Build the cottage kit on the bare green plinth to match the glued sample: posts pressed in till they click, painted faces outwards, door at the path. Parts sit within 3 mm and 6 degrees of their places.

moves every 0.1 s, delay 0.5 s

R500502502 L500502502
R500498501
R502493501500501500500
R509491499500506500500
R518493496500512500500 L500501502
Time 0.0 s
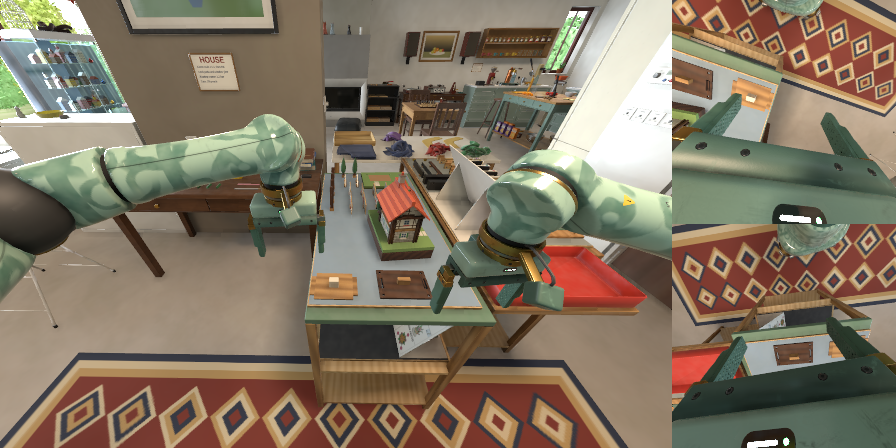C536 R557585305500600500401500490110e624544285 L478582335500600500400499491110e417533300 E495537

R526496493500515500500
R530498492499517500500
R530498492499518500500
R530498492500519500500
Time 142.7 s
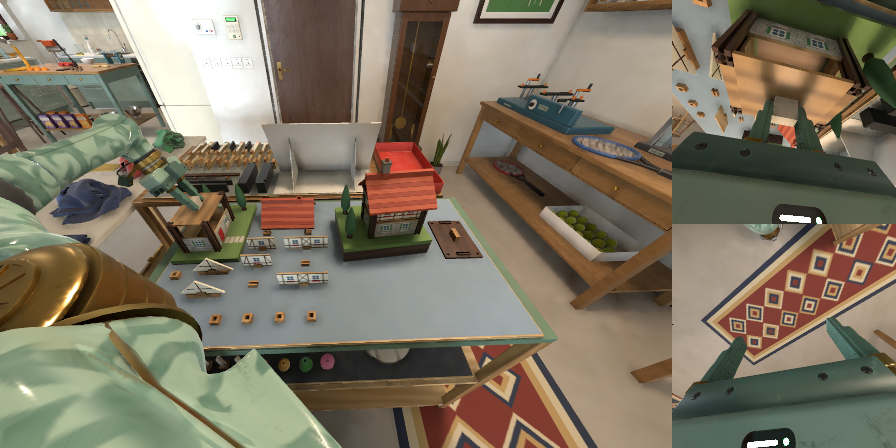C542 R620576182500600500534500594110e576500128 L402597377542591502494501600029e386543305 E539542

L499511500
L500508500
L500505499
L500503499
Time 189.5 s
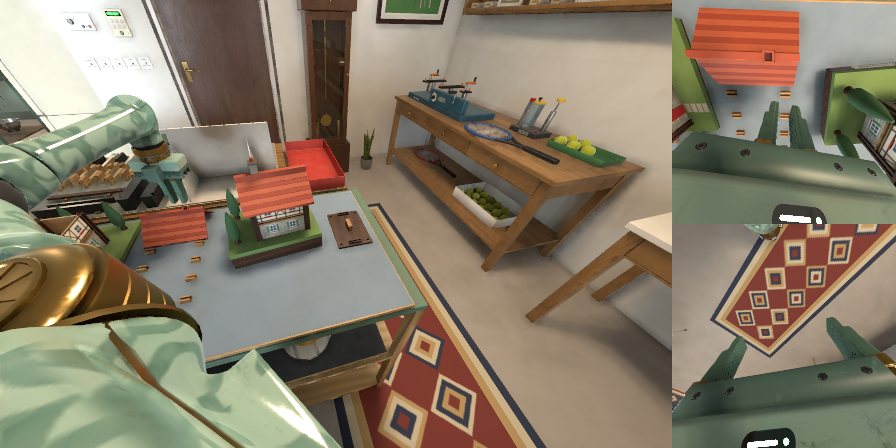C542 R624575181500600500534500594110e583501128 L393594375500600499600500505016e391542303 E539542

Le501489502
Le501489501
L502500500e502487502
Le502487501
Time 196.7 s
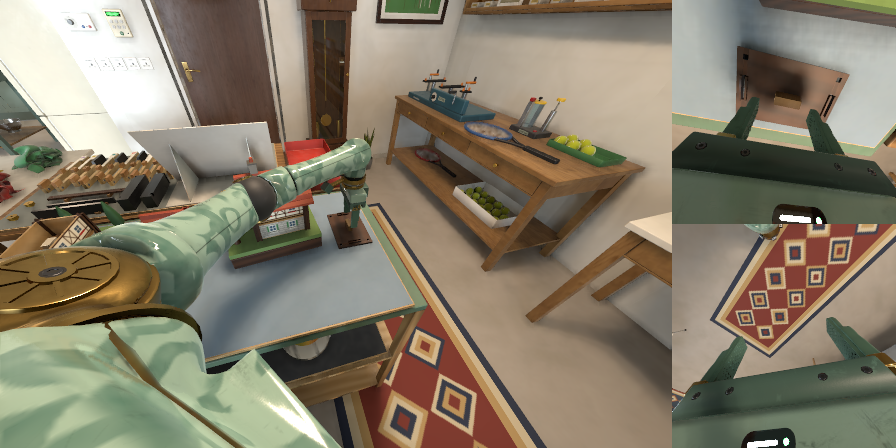C542 R624575181500600500534500594110e583501128 L514619387499600500475500597066e464564339 E539542

L502503501
hold
L502502501
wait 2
L501505501
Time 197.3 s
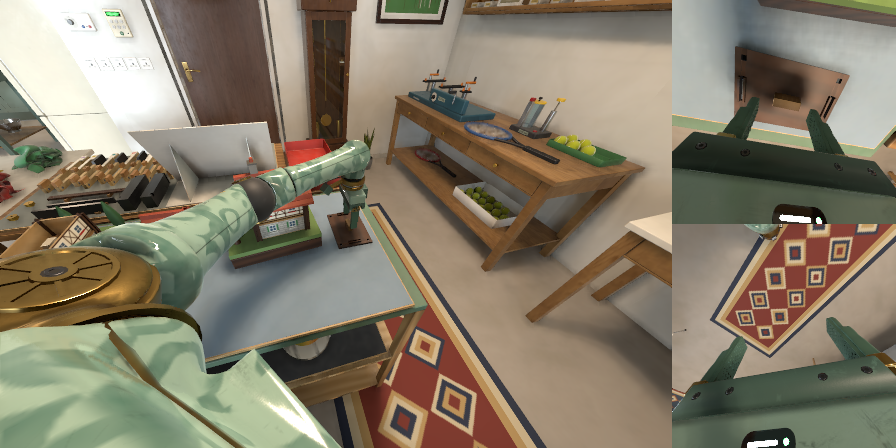C542 R624576181500600500534500594110e583501128 L514620388500600500475500597066e464565339 E539542

L501510502500500500493
L501516502
L501519502500500500497
L502517502
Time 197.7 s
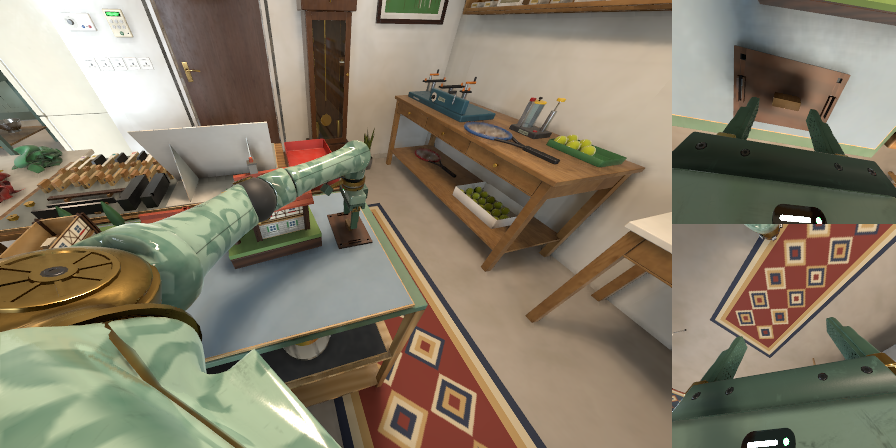C542 R624576181500600500534500594110e583501128 L514620388500600500475500597066e464565339 E539542

L502512501
hold
hold
hold
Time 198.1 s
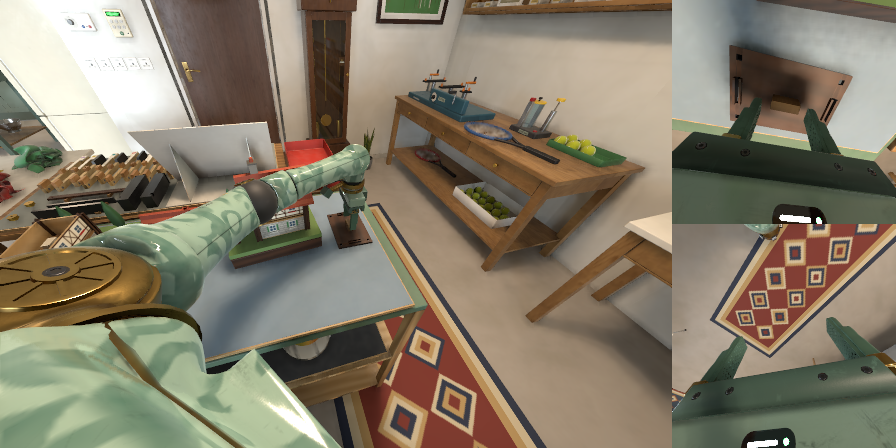C542 R624576181500600500534500594110e583501128 L514624388500600500475500597059e465566338 E539542

L502502501500500501460
L502502501500500501460
L502501500500500500460
hold
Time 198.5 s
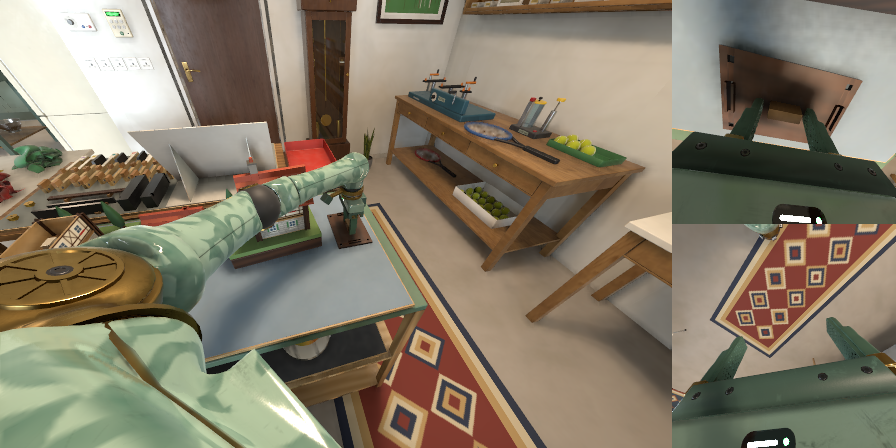C542 R624576181500600500534500594110e583501128 L514628389500600500475500597056e466568337 E539542

hold
L501496501
L501488501
L502476500
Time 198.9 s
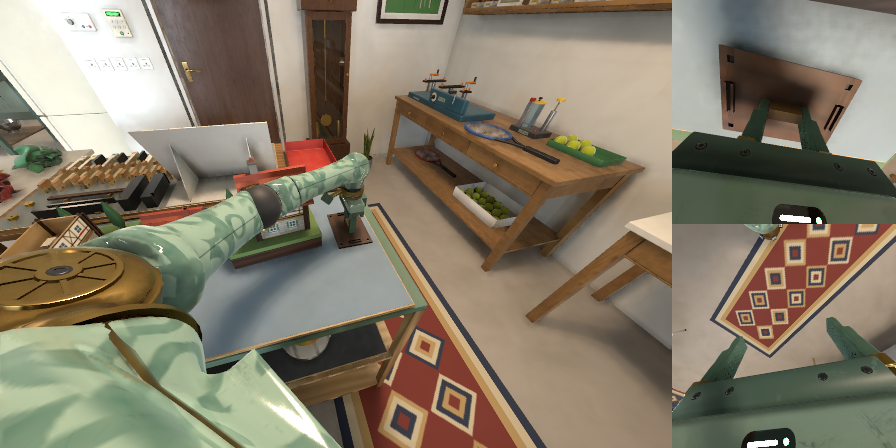C542 R624576181500600500534500594110e583501128 L514628389499600500475500597039e466568337 E539542

L502465499
L500457495500502500500
L498454488500505500500
L496456478500509501500
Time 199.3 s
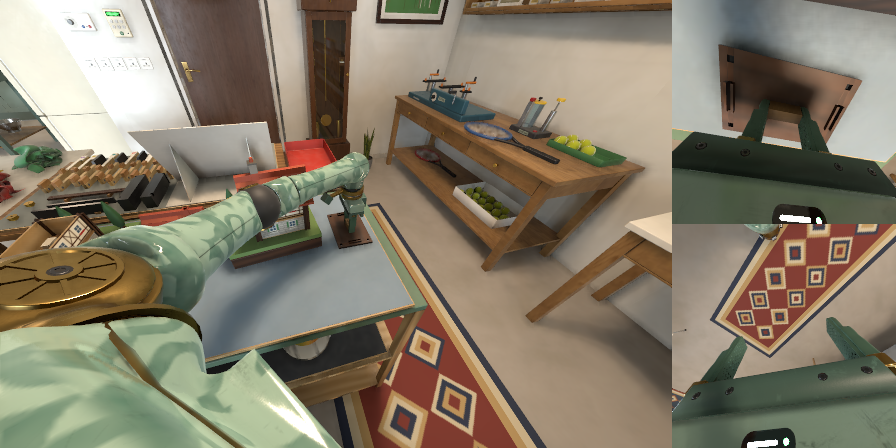C542 R624576181500600500534500594110e583501128 L514628389500600500475500597039e466568337 E539542

L495460470499513501500
L493462466499515501500
L492463465498515501500
L489464464498516501500
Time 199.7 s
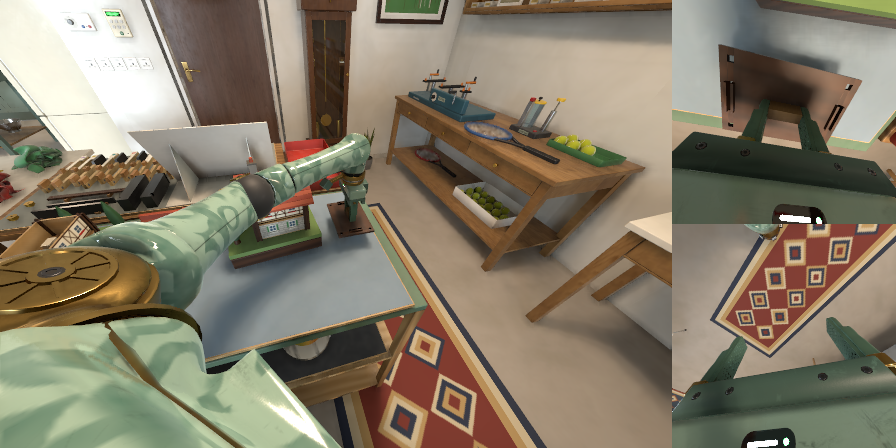C542 R624576181500600500534500594110e583501128 L513613388500600501476499597039e462562339 E539542

L485466465499518501500
L479469467499518501500
L475473469498518501500
L471478473498519501500
